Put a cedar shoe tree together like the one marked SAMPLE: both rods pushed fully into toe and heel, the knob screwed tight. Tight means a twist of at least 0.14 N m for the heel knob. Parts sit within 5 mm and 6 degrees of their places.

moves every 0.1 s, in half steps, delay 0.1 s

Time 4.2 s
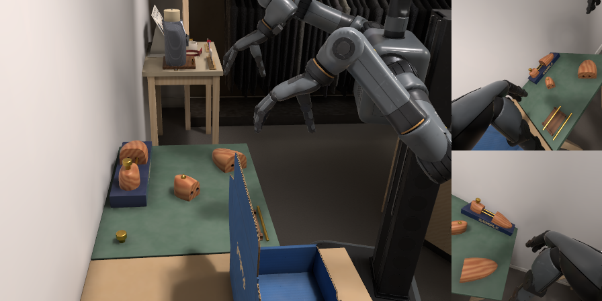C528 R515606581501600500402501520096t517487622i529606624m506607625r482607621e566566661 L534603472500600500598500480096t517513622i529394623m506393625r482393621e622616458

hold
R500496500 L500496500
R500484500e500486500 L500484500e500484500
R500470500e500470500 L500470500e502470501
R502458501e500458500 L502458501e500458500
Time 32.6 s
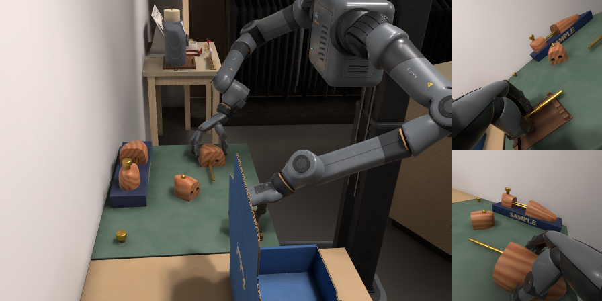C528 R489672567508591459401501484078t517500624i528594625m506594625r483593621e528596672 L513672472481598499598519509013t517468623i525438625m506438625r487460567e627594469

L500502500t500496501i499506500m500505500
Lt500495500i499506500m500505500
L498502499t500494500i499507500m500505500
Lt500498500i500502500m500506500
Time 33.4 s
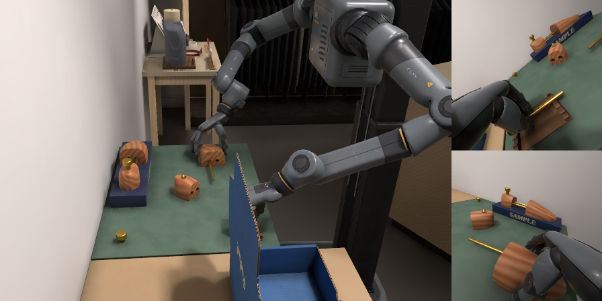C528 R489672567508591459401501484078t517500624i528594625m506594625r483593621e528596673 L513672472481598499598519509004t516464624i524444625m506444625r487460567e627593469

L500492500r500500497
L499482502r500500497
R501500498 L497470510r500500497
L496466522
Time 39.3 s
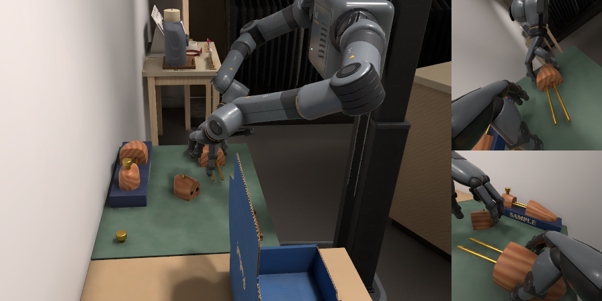C528 R489672567508591458401501483077t518501624i528593625m506594624r483592621e528596673 L483658525486599505543511410079t517501623i528406625m506405624r487460566e567576456

L475488478494564492500
L476490476494566492500
Ri499480500r499495500 L474490476492566493500
L473490473492564493500
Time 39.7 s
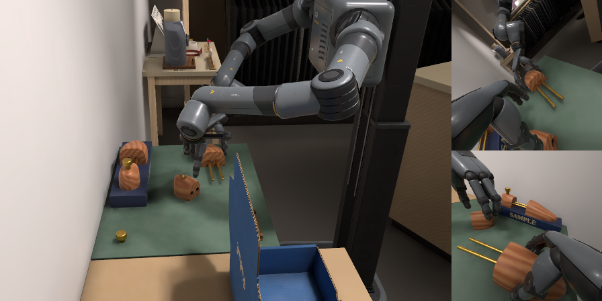C528 R489672567508591459401501484077t518501624i528593625m506594624r483592621e528596673 L479656520493600506497506400079t517501623i528406625m506405624r487460566e557580460

L474492474492560493500
L476496474492554493500
L482502478491544495500
L486512483493532496500
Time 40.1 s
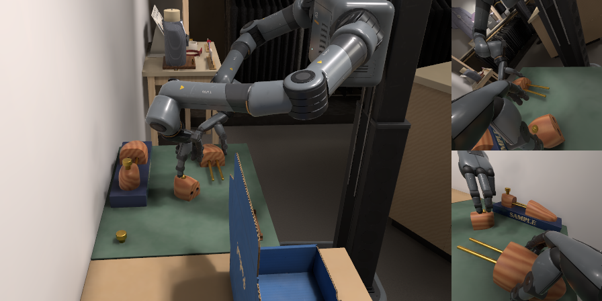C528 R489672567508591459401501484077t517501624i528593625m506594624r483592621e528596673 L473655514498600503456502410079t517501623i528406625m506405624r487460566e543584469

L491514489494520498500
L495508494
L499504498498502499500
Rt501536497i499480500m500489500r499495500
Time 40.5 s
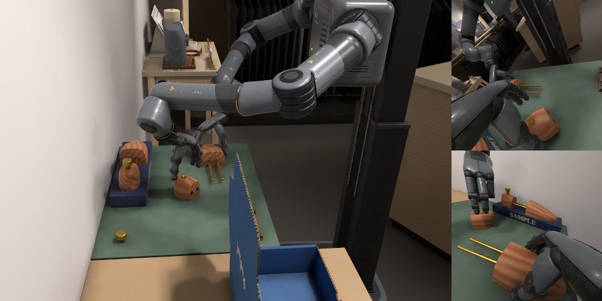C528 R489672567508591459401501484077t517501624i528593625m506594624r483592621e528596673 L472657512499600500445500417079t517501623i528406625m506405624r487460566e537585475

Ri499480500r499495500
Ri499480500r499495500 L500500500
Ri499480500r499495500
Ri499480500r499495500 L500502500
Ri499480500r499494500 L501514498
Ri499480500r499494500 L502530499e496506505
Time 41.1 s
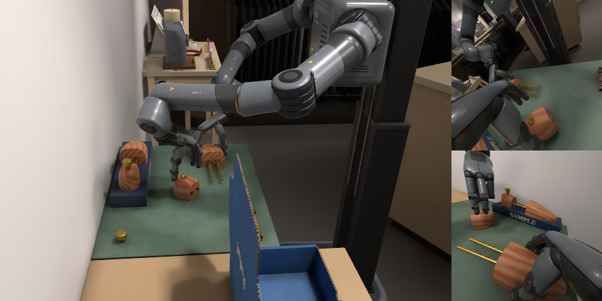C528 R489672567508591459401501484077t517501624i528593625m506594625r483592621e528596673 L472657512499600500445500417079t517501623i528406625m506405624r487460566e537586475

Ri499480500r499494501 L502542499
Ri499480500r499494501 L501544498
Ri499480500r499494500 L502540501
Ri499481500r499495500 L502532501
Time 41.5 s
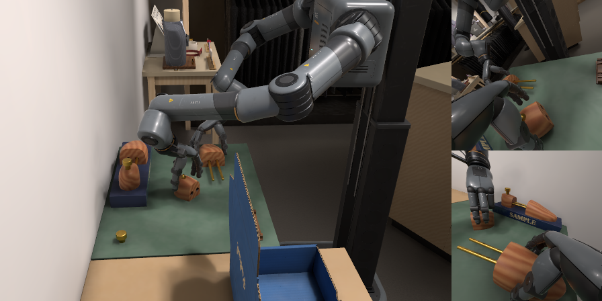C528 R489672567508591459401501484077t517501624i528593625m506594625r483592621e528596673 L472666511500600500445500417079t517501623i528406625m506405624r487460566e536588477

Rt501536497i500481500r499495500 L500520500
Ri500480500r499495500
Ri500480500r499495500
Ri500480500r499495500
Ri500480500r499495500 Lt500498500i500501500m500502500
Ri500480500r499494500 Lt500492500i499506500m500507500
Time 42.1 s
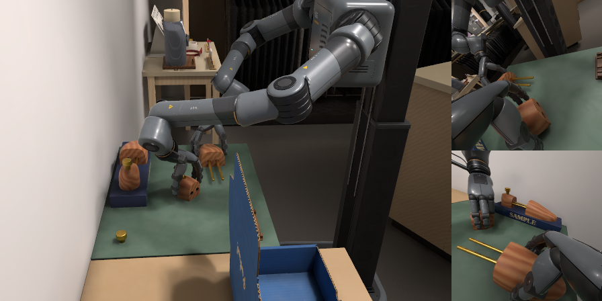C528 R489672567508591459401501484077t517501624i528593625m506594625r483592621e528596673 L472670511499600500445500417079t517501623i528406625m506405624r487460566e536590479

Ri500480500r499494500 Lt500487500i499511500m500512500
Ri500480500r499494501 Lt500488500i499511500m500512500
Ri500481500r499494501 Lt500489500i499511500m500512500
Ri500481500r499495500 Lt500489500i499511500m500512500
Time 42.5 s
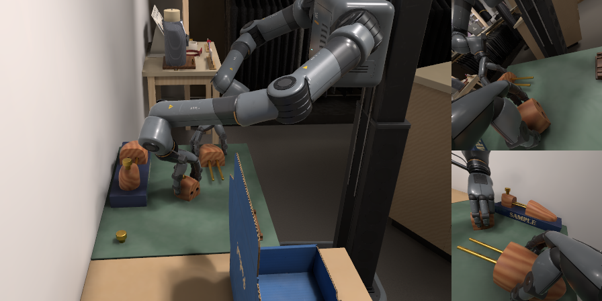C528 R489672567508591459401501484077t517501624i528593625m506594625r483592621e528596673 L472670512499600500445500417055t517489624i527417625m506418624r487460566e536590479

Rt500535497i500480500r499495500 Lt500499500i500501500m500501500
Ri500480500r499495500 Lt501486498i500504499m500505498r500500498
Ri500480500r499495500 Lt502473495i499509498m500510497r500500497
Ri500481500r499495500 Lt503469493i499514498m500514496
Ri500481500r499495500 Lr500500497
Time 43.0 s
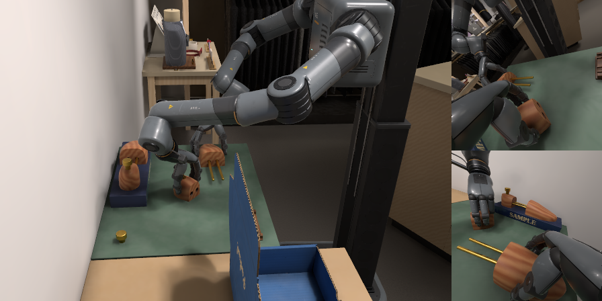C528 R489672567508591459401501484077t517501624i528593625m506594625r483592621e528596673 L472670511499600500445500417049t517486623i527420625m506420624r487460565e536590479

Ri500481500r499494500 L504486501500496500500t503468492i499517497m500518495r500500497
Ri500481500r499494501 L506472502500488500500r500500497
Ri500481500r499494501 L512472502500472500500r500500497
Rt501536497i500481500r499494500 L520484502500454500500
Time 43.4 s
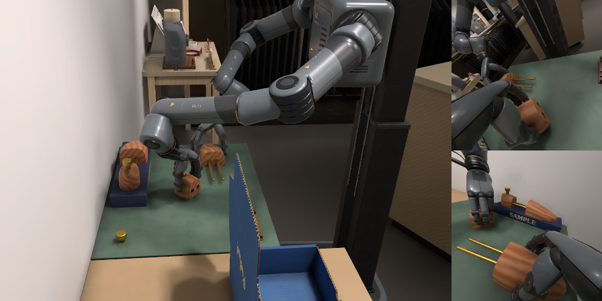C528 R489672567508591459401501484077t517501624i528593625m506594625r483592621e528596673 L473667512499600500448500414048t516485623i527420625m506420624r487460561e538589476

Ri500481500r499495500 L525494501500442500500r500499497e557480448
Ri500481500r499495500 L524498503502438501500
Ri500481500r499495500 L524500503502436501500
Ri500481500r499495500 L524500503500434500500r500499499
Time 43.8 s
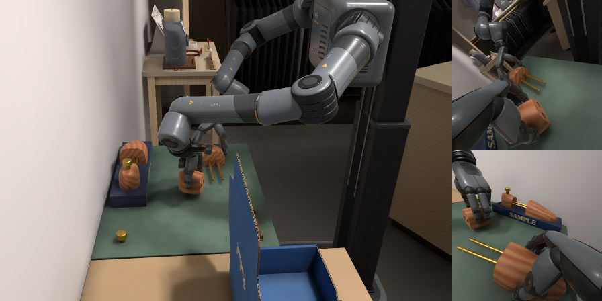C528 R489672567508591459401501484077t517501624i528593625m506594625r483592621e528596673 L477665512499600500486499401048t516485623i527421625m506420624r487459558e549585466

Ri500481500r499495500 L522500502500434500500
Ri500481500r499494500 L523500501500434500500
Rt502535497i500480500r499494501 L523502501499434502500
Ri500481500r499494501 L522502502499436502500
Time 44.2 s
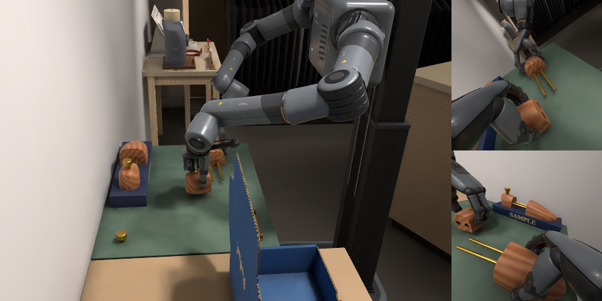C528 R489672567508591459401501484077t517501624i528593625m506594625r483592621e528596673 L482665512500600499535499406048t516485623i527421625m506420624r487458557e562579458

Ri500481500r499494500 L521500506502438501500e554504487
Ri500481500r499495500 L523500507502440501500e567538493
Ri500481500r499495500 L524502505501438502500e571556500
Ri500481500r499495500 L522500502499434502500e568566510
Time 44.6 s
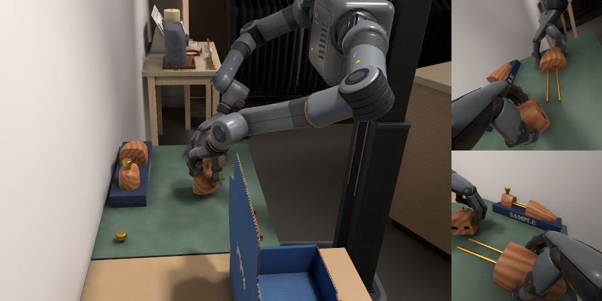C528 R489672567508591459401501484077t517501624i528593625m506594625r483592621e528596673 L487665514501600500574499433048t516485623i527421625m506420624r487458557e573579455

Ri500480500r499495500 L522500502499434502500
Ri500481500r499495500 L522502502498434501500
Ri500481500r499494501 L523502501498438501500
Ri500480500r499494501 L521502500498444501500
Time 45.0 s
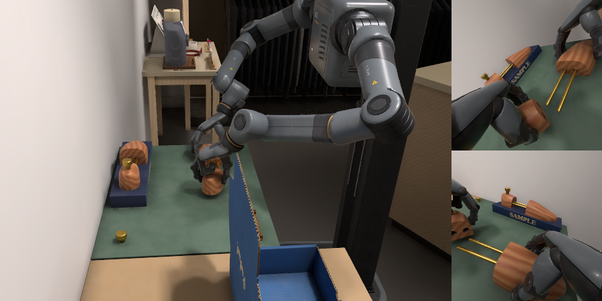C528 R489672567508591459401501484077t517501624i528593625m506594625r483593621e528596673 L492665515500600500597500475048t516485623i527421625m506420624r487458557e587594458

Ri500480500r499494500 L519506499498452499500
Ri500480500r499495500 L515510500498460499500
Ri500480500r499495500 L510514501498474499500
Ri500481500r499495500 L508520500498488499500
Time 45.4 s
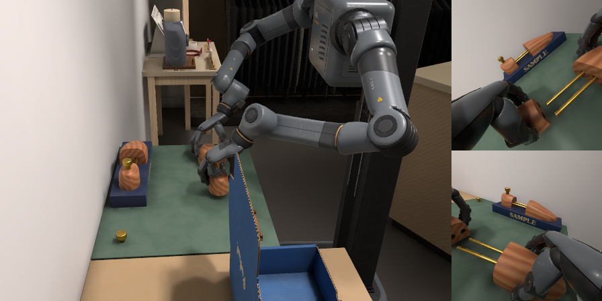C528 R489672567508591459401501484077t517501624i528593625m506594625r483592621e528596673 L496666515500600500599500511048t516485623i527421625m506420624r487458557e594606465

Ri500481500r499495500 L502518499
Ri500481500r499495500 L500510500500498500500
Ri500480500r499494500
Ri500480500r499494501
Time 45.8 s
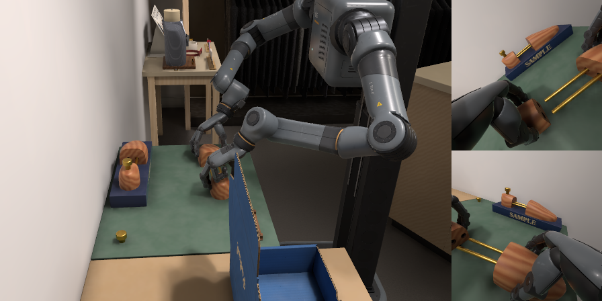C528 R489672567508591459401501484077t517501624i528593625m506594625r483593621e528596673 L497669515500600499599500517048t516485623i527421625m506420624r487458557e595609467

Ri500480500r499494501
Ri500481500r499494500
Ri500481500r499495500 L500500500
Ri500481500r499495500 L501502504
Ri500480500r499495500 L501502511499498502500
Ri500480500r499495500 L499502516e494508507
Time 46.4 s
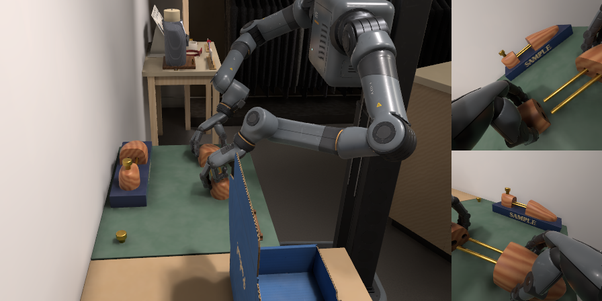C528 R489672567508591459401501484077t517501624i528593625m506594625r483592621e528596673 L497669515499600499598501517048t516485623i527421625m506420624r487458557e595609468

Ri500480500r499495500 L498502520
Ri500480500r499494500 L496500522
Ri500481500r499494501 L496500526t505469492r500499500
Ri500480500r499494501 L496500528
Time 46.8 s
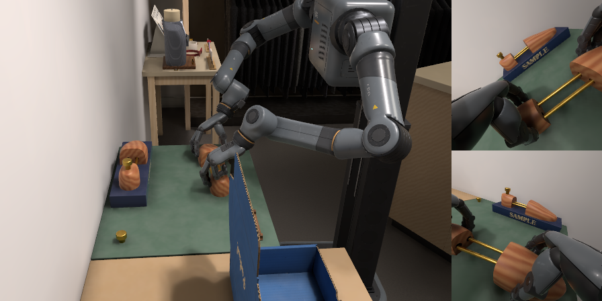C528 R489672567508591459401501484077t517501624i528593625m506594625r483592621e528596673 L497670520499600499598501518048t516485623i527421625m506420624r487458557e593611469

Ri500481500r499494500 L497500530
Ri500481500r499495500 L498500529
Ri500481500r499495500 L496500526
Ri500480500r499495500 L496500520
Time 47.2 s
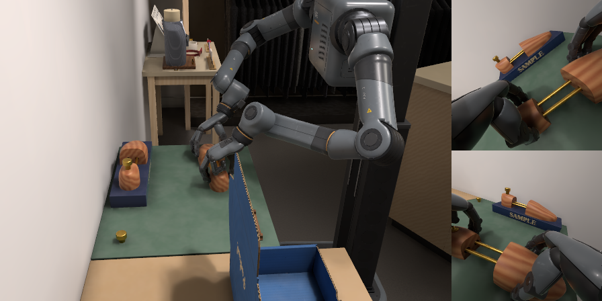C528 R489672567508591459401501484077t517501624i528593625m506594625r483592621e528596673 L496670526499600499598501518048t517485623i527421625m506420624r486457557e591615473

Ri500480500r499495500 L498500512
Ri500481500r499495500 L500500508
Rt503535497i500481500r499494501
Ri500481500r499494501 L499500502
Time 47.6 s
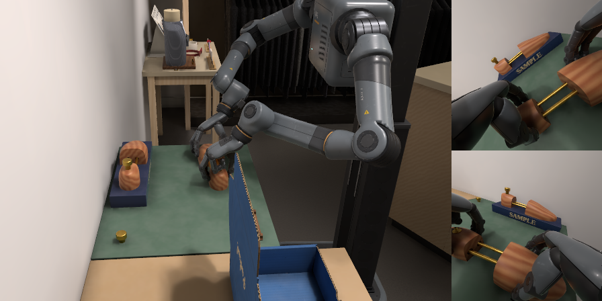C528 R489672567508591459401501484077t517501624i528593625m506594625r483592621e528596673 L496670528499600499598501518048t516485623i527421624m506420624r486457557e590617474

Ri500481500r499494500
Ri500481500r499495500
Ri500481500r499495500
Ri500481500r499495500
Ri500481500r499495500
Ri500481500r499495500 Lt504470493i499516498m500517496
Ri500481500r499494501 Lt502485498i499508499m500508498
Ri500481500r499494501 Lt500501500i500499500m500501500
Ri500481500r499495500 Lm500499500
Ri500481500r499495500 Lt500501500i500498500m500498500
Ri500481500r499495500 L500498500t500501500i500498500m500498500
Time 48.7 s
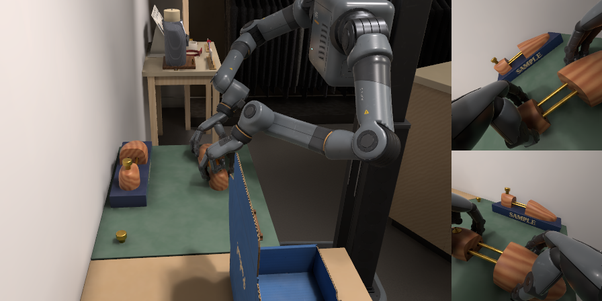C528 R489672567508591459401501484077t517501624i528593625m506594625r483592621e528596673 L496670528499600499598501518053t516488623i527419625m506419625r486457557e590617474

Ri500481500r499495500 L501496498t500502500i500497500m500497500
Ri500481500r499495500 L502486494t501509500i501492500m500492500r500502504
Ri500481500r499495500 L503472488t501507500i501495500m500494500r500502506
Ri500480500r499494501 L503458482t500504500m500498500r500502507e500480479
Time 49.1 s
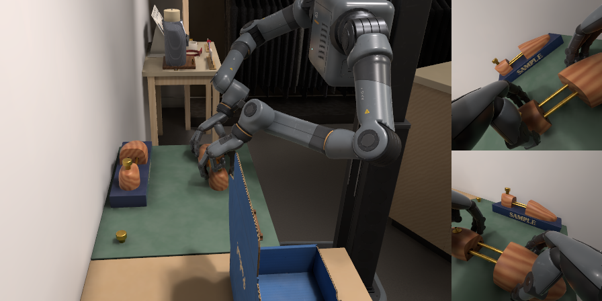C528 R489672567508591459401501484077t517501624i528593625m506594625r483592621e528596673 L496667527499600499598501518064t517493623i527413625m506413625r487458559e590616474

Ri500480500r499494501 L502450478r500501505e501474475
Ri500480500r499495500 L493448473500496500500t500499500m500501500r500500504e496478480
Ri500481500r498496500 L481450467500490500500r500500502e487486488
Ri500481500r498496500 L461466455500482500500e476494497
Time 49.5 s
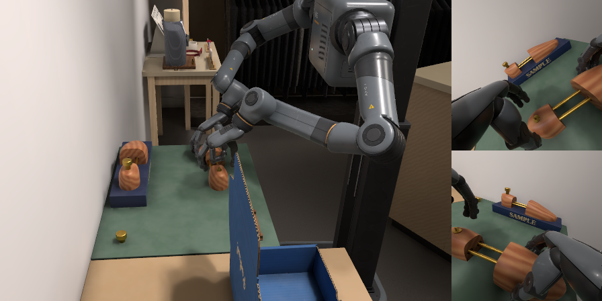C528 R489672567508591459401501484077t517501624i528593625m506594625r483592621e528596673 L495657522499600499598502520066t517495623i527412625m506412625r487460566e590612469

Ri500480500r499495500 L440484434501472498500r500500501
Ri500480500r499495500 L429498423501466498500
Ri500480500r499495500 L426504418500466500500
Ri500481500r499495501 L426506420499466502500
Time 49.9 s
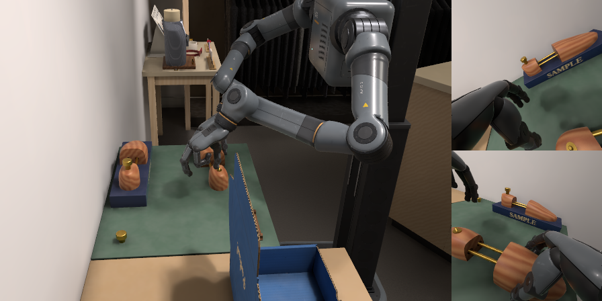C528 R489672567508591459401501484077t517501624i528593625m506594625r483592621e528596673 L482654508500600500592500540066t517495623i527412625m506412625r487460567e583612470

Ri500481500r499494501 L426504418499464502500
Ri500481500r499495500 L428506420498464499500e442500514
Ri500480500r498496500 L428506420498464499500
Ri500480500r498496500 L426506418499466502500
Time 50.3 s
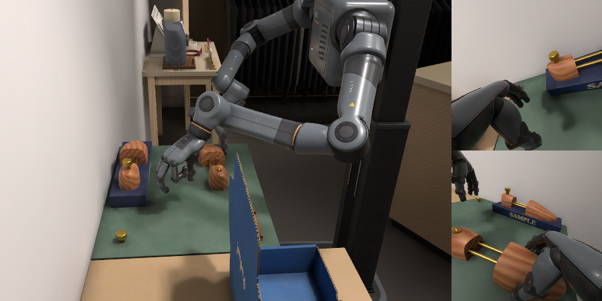C528 R489672567508591459401501484077t517501624i528593625m506594625r483592621e528596673 L466655490500600500577500563066t517495623i527412625m506412625r487460567e572613473

Ri500481500r498495500 L428506418499466502500
Ri500481500r498495500 L430504421499466502500
Ri500480500r498495500 L429504423498466501500
Ri500480500r498495501 L432506426498468501500
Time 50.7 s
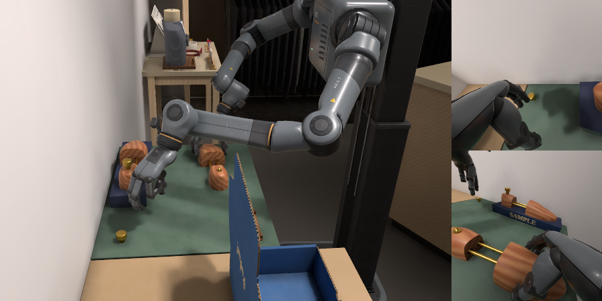C528 R489672567508591459401501484077t517501624i528593625m506594625r483592621e528596673 L450656472500600501559500581066t517495623i527412625m506412625r487459567e557612478

Ri500480500r498494501 L438508434498472501500
Ri500481500r498495500 L453512448498478501500
Ri500481500r498496500 L467518463499486502500
Ri500481500r498496500 L482516478499492502500
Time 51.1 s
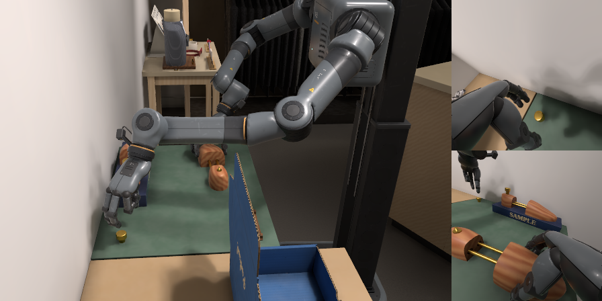C528 R489672567508591459401501484077t517501624i528593625m506594625r483592621e528596673 L438658459500600500542500591066t517495623i527412625m506412625r487459567e541606486

Ri500481500r498495500 L490508491498496501500
Ri500481500r498495500 L497502497
Ri500481500r498495500
Ri500481500r498495501
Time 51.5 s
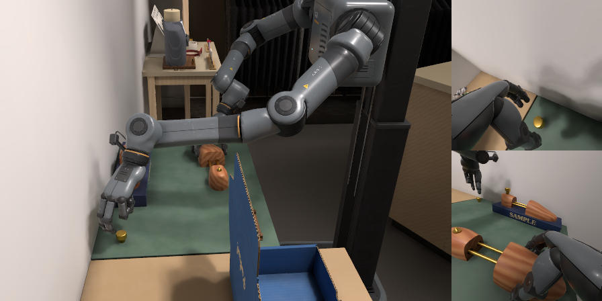C528 R489672567508591459401501484077t517501624i528593625m506594625r483592621e528596673 L436660457499600500539500592066t517495623i527412625m506412625r487459567e537604489

Ri500481500r498494501
Ri500481500r498495500 Lt500499500i500501500
Ri500481500r498496500 L500510500t500493500i499506500m500506500
Ri500481500r498496500 L499524502t500488500i499512500m500512500
Ri500481500r498495500 L499534502t500488500i499512500m500512500
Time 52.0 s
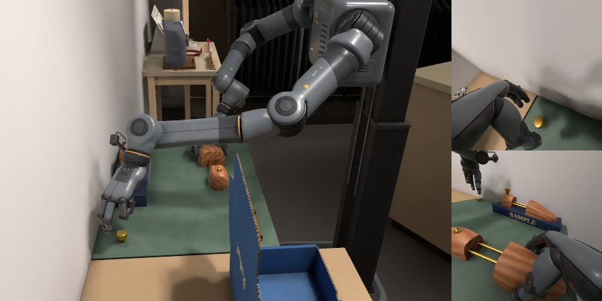C528 R489672567508591459401501484077t517501624i528593625m506594625r483592621e528596673 L436661457499600500539501592062t517493623i527414625m506414625r487459567e537605490

Rt503535497i500480500r498495500 L498540501t500499500i500501500m500501500
Ri500481500r498495500 L498538499t501492499i500503499m500503499r500500499
Ri500481500r498495501 L500530500t500499500i500503500m500503500r500501500
Ri500481500r498495501 L500516500t500497500m500505500
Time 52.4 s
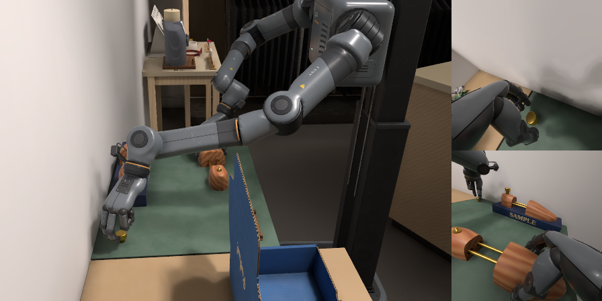C528 R489672567508591459401501484077t517501624i528593625m506594625r483592621e528596673 L436669457500600500539500592044t517483623i526423624m506422625r487459567e535605493

Ri500481500r498495500 L500506500t500495500i500502500m500502500r500500499
Ri500481500r498496500 Lt501482497i499508499m500508498r500500498
Ri500480500r498496500 Lt500498500i500502500m500502500r500499500
Ri500480500r498495500 Li500499501m500499501r500500501
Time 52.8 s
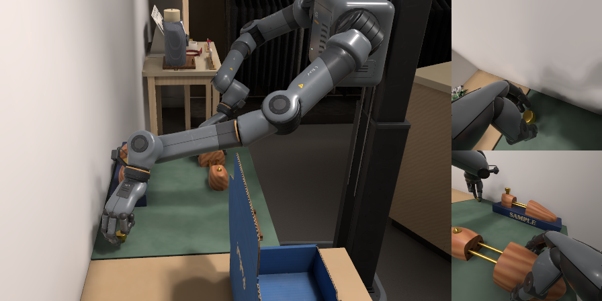C528 R489672567508591459401501484077t517501624i528593625m506594625r483592621e528596673 L436671457499600500539500592030t517475623i526429624m506428624r487460566e534605494

Ri500480500r498495500 Lt499507501i500502500m500502501
Ri500481500r498495500 Li500505500m500505500
Ri500481500r498495501
Ri500481500r498495501 Li500504500m500505500
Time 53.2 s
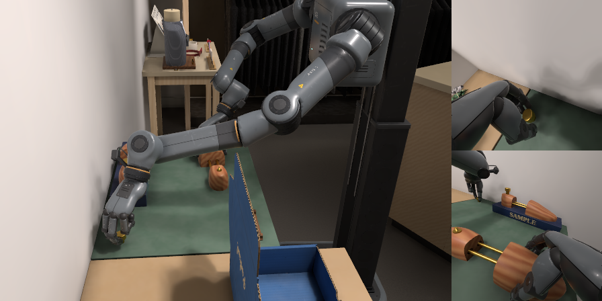C528 R489672567508591459401501484077t517501624i528593625m506594625r483592621e528596673 L436671457499600500539500592029t517477623i525432624m506432625r487460566e534605494

Ri500480500r498495500 Li500500499m500500501
Ri500480500r498496500 Lt501491499i500504499m500503499r500500499
Ri500481500r498496500 Lt500498501i500502501m500503500r500500501
Ri500481500r498495500 Lt500497501i500502501r500500501
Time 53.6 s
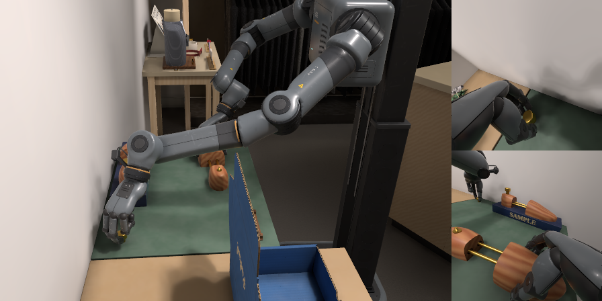C528 R489672567508591459401501484077t517501624i528593625m506594625r483592621e528596673 L436671457499600500539500592024t517476623i525435624m506435625r487460566e534605494

Ri500480500r498495500 Lt500495499i500501499m500503499r500499500
Ri500480500r498495500 Lt502481494i500507497m500508496r500500497
Ri500480500r498495501 Lt503471489i499512496m500512494
Ri500481500r498495501 Li499512496m500512494r500500497
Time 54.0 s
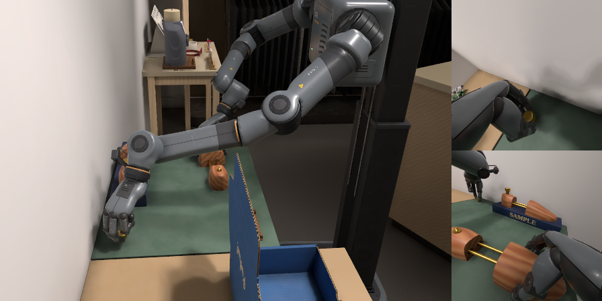C528 R489672567508591459401501484077t517501624i528593625m506594625r483592621e528596673 L436671457499600500539500592018t517472623i525436624m506437624r487459566e534605494

Ri500481500r498495500 L502488501t503473489i499514495m500514493r500500497
Ri500481500r498496500 L502468501t503474490r500500497
Ri500481500r498496500 L512458514500504500500t503476491i499513496m500513494r500500497e525506466
Ri500480500r498495500 L533458537501508498500t502477491i499512496m500512494r500500497e551518455
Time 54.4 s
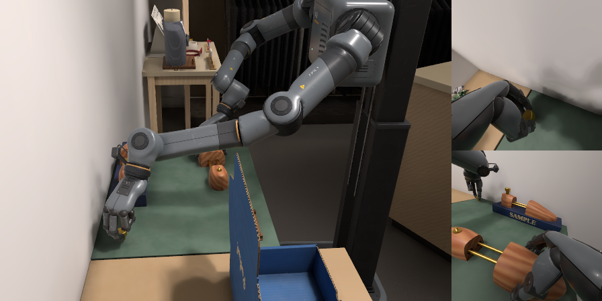C528 R489672567508591459401501484077t517501624i528593625m506594625r483592621e528596673 L436668457499600500539501592016t517470623i525437624m506438624r487460562e536606493

Ri500481500r498495500 L554468558501512498500t502479492i499511496m500511495e569530456
Ri500481500r498495500 L564476571500516500500t502480493i499510497r500499497e575532464
Ri500481500r498495501 L568486579500516500500t502481494i499509497m500510496e573530472
Ri500480500r498495501 L568490579502516499500
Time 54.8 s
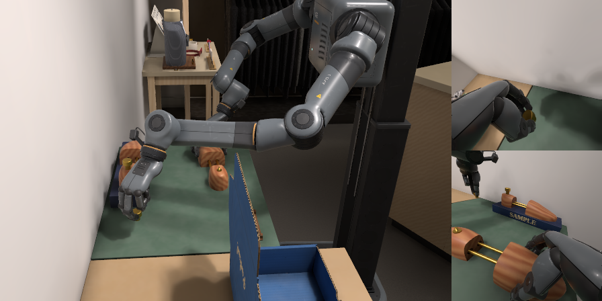C528 R489672567508591459401501484077t517501624i528593625m506594625r483592621e528596673 L446661469499600499547501588016t517470623i525437624m506438624r487459559e549611483

Ri500480500r498495500 L570490579502518499500r500499499
Ri500480500r498496500 L569488577501518498500t502481494
Ri500481500r498496500 L570490579501518498500r500499499
Ri500481500r498495500 L568490579501518498500
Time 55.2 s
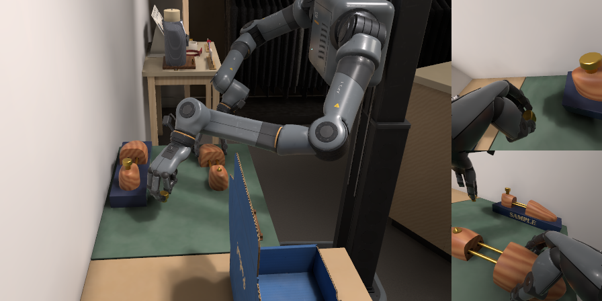C528 R489672567508591459401501484077t517501624i528593625m506594625r483592621e528596673 L461658486499600499558501581017t517470623i525437624m506437624r487458557e564616480

Ri500481500r498495500 L568490579501516498500t502480493m500510495e543508494
Ri500480500r498495500 L568490579501516498500e539506495
Ri500480500r498495501 L568490579501518498500e536508498
Ri500481500r498495501 L567490576501518498500e533510501
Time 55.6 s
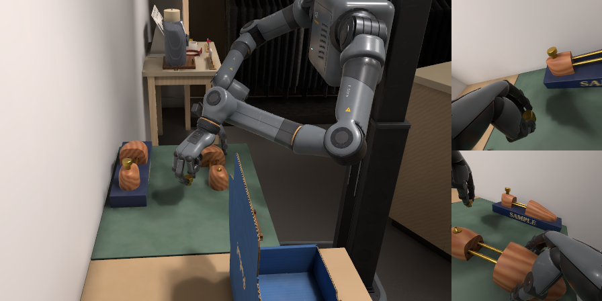C528 R489672567508591459401501483077t517501624i528593625m506594625r483592621e528596673 L477656503499600499568501573017t517470623i525437624m506438624r486457556e574619478

Ri500480500r498495500 L562492571501516498500t502479493i499510497m500511496e526508504
Ri500480500r498496500 L556492565502514499500m500511495e522508504
Ri500480500r498496500 L547492554502510499500e515506506
Ri500481500r498495500 L537494544501508498500
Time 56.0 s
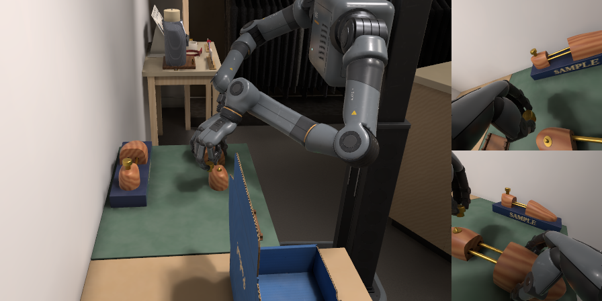C528 R489672567508591459401501484077t517501624i528593625m506594625r483592621e528596673 L490654518499600500577501564017t517470623i525437624m506437624r486457556e580620479

Ri500480500r498495500 L525498528501506498500
Ri500480500r498495500 L511500512
Ri500480500r498495501 L503500503500502500500
Ri500480500r498495501
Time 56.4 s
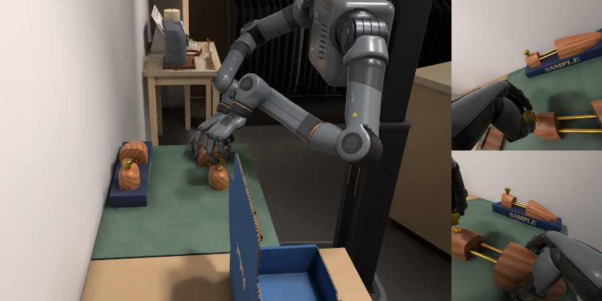C528 R489672567508591459401501484077t517501624i528593625m506594625r483592621e528596673 L496653525500600500579500561017t517470623i525437624m506437624r486457556e582621480

Ri500481500r498495500
Ri500481500r498496500 L500500500
Ri500480500r498496500
Ri500480500r498495500 L500504500
Ri500480500r498495500 L500508500
Ri500480500r498495500 L501512498
